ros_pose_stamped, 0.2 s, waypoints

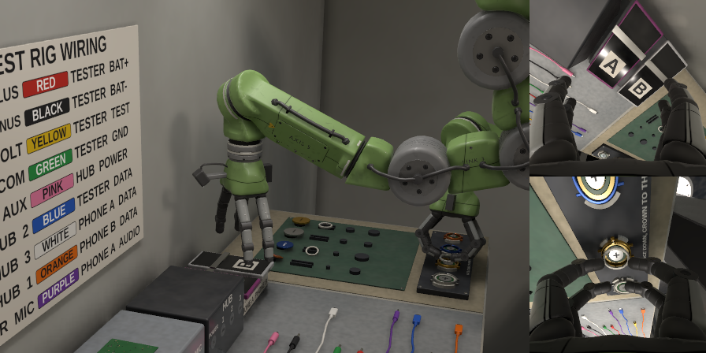R 222 -19 836, -5 24 -97, -98 -21 0, 28, tips 18 -24 132, 18 21 132, -18 17 130, -18 -17 130. L 434 357 932, 1 0 -100, 88 -48 1, 126, tips 18 74 147, 18 -74 147, -18 -74 147, -18 74 147. Base. Camera -363 1279 1412, 61 -74 -29, -77 -64 2
right_pose: {position: {x: 0.2223, y: -0.0186, z: 0.8360}, orientation: {x: -0.771, y: 0.625, z: 0.096, w: 0.077}}
right_gripper: {position: 0.0285}
right_thumb: {thumb_x: 0.0184, thumb_y: -0.0237, thumb_z: 0.1317}
right_index: {index_x: 0.0184, index_y: 0.0208, index_z: 0.1318}
right_middle: {middle_x: -0.0184, middle_y: 0.0171, middle_z: 0.1302}
right_ring: {ring_x: -0.0184, ring_y: -0.0171, ring_z: 0.1299}
left_pose: {position: {x: 0.4338, y: 0.3574, z: 0.9323}, orientation: {x: 0.860, y: 0.510, z: 0.002, w: 0.003}}
left_gripper: {position: 0.1261}
left_thumb: {thumb_x: 0.0184, thumb_y: 0.0740, thumb_z: 0.1466}
left_index: {index_x: 0.0184, index_y: -0.0741, index_z: 0.1465}
left_middle: {middle_x: -0.0184, middle_y: -0.0741, middle_z: 0.1465}
left_ring: {ring_x: -0.0184, ring_y: 0.0741, ring_z: 0.1465}
base: {forward: 0.0000, left: 0.0000, turn_left: 0.000}

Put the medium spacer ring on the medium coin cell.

right_pose: {position: {x: 0.2222, y: -0.0182, z: 0.8301}, orientation: {x: -0.769, y: 0.628, z: 0.092, w: 0.076}}
right_gripper: {position: 0.0143}
right_thumb: {thumb_x: 0.0184, thumb_y: -0.0202, thumb_z: 0.1298}
right_index: {index_x: 0.0184, index_y: 0.0162, index_z: 0.1298}
right_middle: {middle_x: -0.0184, middle_y: 0.0164, middle_z: 0.1303}
right_ring: {ring_x: -0.0184, ring_y: -0.0174, ring_z: 0.1295}
left_pose: {position: {x: 0.4344, y: 0.3574, z: 0.9323}, orientation: {x: 0.863, y: 0.506, z: -0.001, w: 0.000}}
base: {forward: -0.0003, left: -0.0004, turn_left: 0.000}
